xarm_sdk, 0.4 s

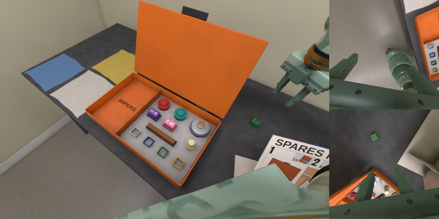R 298 -453 270, 1 1 -100, -100 -9 -1, 42. L 438 364 401, 0 0 -100, 0 -100 0, 110. Base. Head -17 54. Camera 117 -21 619, 56 -17 -81, -29 -96 0
right.set_servo_cartesian([297.9, -452.7, 269.6, -179.2, 0.6, -85.0])
right.set_gripper_position(327)
left.set_servo_cartesian([438.1, 363.8, 401.2, 180.0, 0.0, 0.0])
left.set_gripper_position(850)
base.move(0.0, 0.0, 0.0)
head.move(-17.1, 54.4)

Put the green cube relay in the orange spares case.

right.set_servo_cartesian([324.1, -515.5, 218.3, -179.9, -0.1, -72.1])
right.set_gripper_position(350)
left.set_servo_cartesian([438.3, 363.7, 400.9, 180.0, 0.0, 0.0])
base.move(-0.1, 0.0, 0.0)
head.move(-17.0, 54.4)
